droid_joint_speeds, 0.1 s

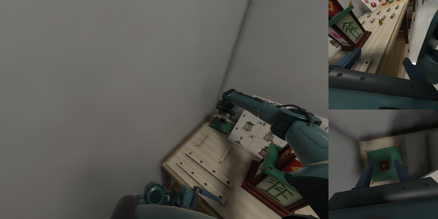R joints 66 48 -77 44 60 -61 60, 590 -566 111, 24 -35 -91, -83 -56 0, 56. L joints 13 7 -65 97 73 -59 77, 163 -195 97, -44 -81 -39, -60 58 -55, 110. Torso joints 467. Base. Camera 113 -22 628, 76 -20 -62, -26 -97 0

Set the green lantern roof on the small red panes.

[-0.16, -0.17, 0.04, -0.29, -0.01, 0.22, -0.05, 0.62, -0.01, 0.00, -0.01, 0.01, -0.01, 0.01, 0.01, 0.00, 0.001, 0.000, 0.000, 0.00]
